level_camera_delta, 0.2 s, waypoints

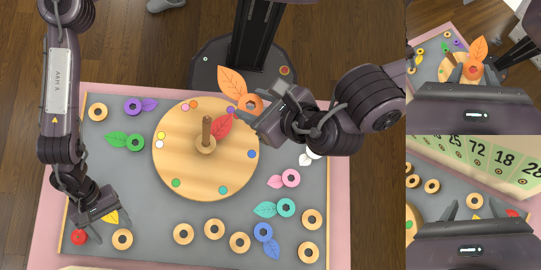R -223 960 -14, 33 73 -59, -87 0 -49, 73. L 98 690 231, -49 74 47, 70 0 72, 49. Base. Camera 1044, 0 97 24, 100 0 0

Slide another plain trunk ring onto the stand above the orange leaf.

R500513495500504501500 L451488490500515500490 B500500500
